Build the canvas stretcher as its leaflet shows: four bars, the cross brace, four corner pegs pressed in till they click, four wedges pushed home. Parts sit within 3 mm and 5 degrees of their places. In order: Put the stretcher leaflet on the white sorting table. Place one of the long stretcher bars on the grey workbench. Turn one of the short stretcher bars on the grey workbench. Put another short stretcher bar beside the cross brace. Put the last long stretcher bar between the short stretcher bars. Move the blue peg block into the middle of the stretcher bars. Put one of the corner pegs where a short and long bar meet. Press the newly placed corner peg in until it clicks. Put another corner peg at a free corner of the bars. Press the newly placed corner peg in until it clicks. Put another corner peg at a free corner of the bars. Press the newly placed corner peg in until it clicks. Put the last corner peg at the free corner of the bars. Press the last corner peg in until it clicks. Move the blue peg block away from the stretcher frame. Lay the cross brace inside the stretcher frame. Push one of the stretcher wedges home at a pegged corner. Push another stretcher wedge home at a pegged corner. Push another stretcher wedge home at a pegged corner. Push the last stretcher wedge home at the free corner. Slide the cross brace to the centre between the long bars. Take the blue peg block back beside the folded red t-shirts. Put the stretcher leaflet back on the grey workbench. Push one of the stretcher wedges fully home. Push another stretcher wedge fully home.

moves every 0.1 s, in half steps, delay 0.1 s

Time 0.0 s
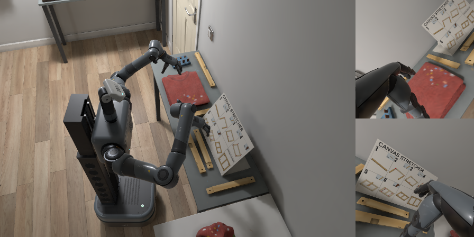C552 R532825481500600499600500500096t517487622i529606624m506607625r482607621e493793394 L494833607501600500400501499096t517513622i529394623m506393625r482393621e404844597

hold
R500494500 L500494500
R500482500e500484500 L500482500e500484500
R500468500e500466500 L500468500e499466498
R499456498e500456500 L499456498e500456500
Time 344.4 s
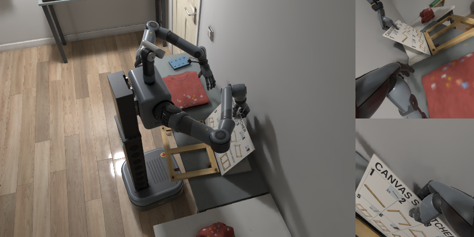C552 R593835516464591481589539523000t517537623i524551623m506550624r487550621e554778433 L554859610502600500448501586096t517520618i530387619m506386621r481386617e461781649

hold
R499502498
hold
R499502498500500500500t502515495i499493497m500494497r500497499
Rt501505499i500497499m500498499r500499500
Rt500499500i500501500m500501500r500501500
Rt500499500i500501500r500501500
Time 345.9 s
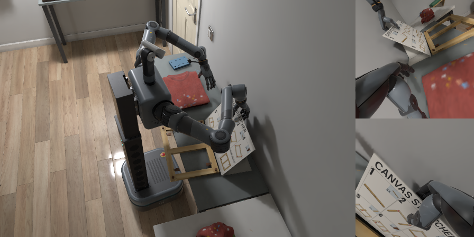C552 R593835516464591481589539523030t517523623i526569624m506570624r485570621e554778433 L554859610502600500448501586096t517520618i530387619m506386621r481386617e461781649

Ri500501500
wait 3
R503484501501500493500 Lt500495503i499506503m500506503r501506503
R505468502503500488500 Lt500490505i499511505m500512504r501511504
R503460503506500484500 Lt500488505i499511505m500512503r501512503
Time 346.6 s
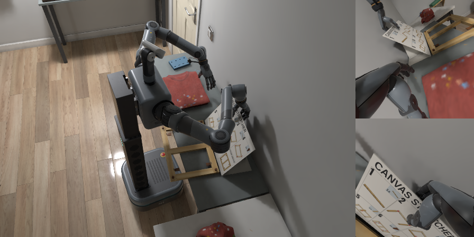C552 R593834516466592481590537524032t516523623i526571624m506571624r485571621e554778433 L554859610502600500448501586096t517519619i530388620m506387622r481388618e461781649

R503460503505500482500 Lt500488503i499509503m500511501r501510501
R504458500505500482500 Lt500491501i499508501m500511500r501511500
R504458500505500482500 Lt500491500i499511500m500512500r501512500
R502456499506500480500 Lt500489500i499510500m500512500r501512500
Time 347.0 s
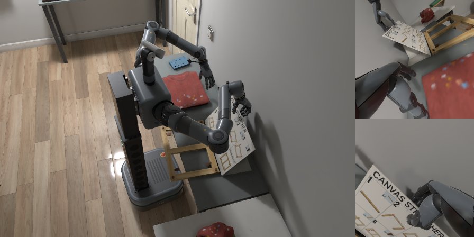C552 R595825517479597485594525525032t516523623i526571624m506571624r485571621e552775431 L554859610502600500448501586085t517504624i528402625m506403624r483403621e461781649

R497456499506500480500e480478485 Lt500488500i499510500m500512500r501512500
R493462499505500482500 Lt500489500i499511500m500512500r501512500
R492470497504500485500 Lt500490500i499510500m500512500r501512500
R495484498 Lt500490500i499511500m500512500r501512500
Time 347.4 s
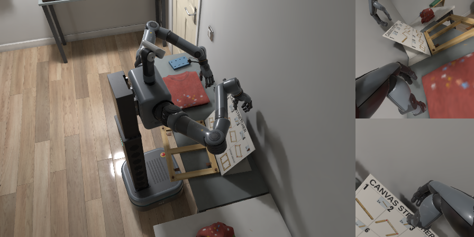C552 R595816517493599489596509525032t516523623i526571624m506571624r485571621e547771427 L554859610502600500448501586057t517491624i527416625m506419625r484419621e461781649

L500500500t500490500i499512500m500505500r500505500
Lt500490500i499506500m500505500r500505500
R500500500500500500500 Lt500501500m500501500
Lt500495499i500506499m500505500
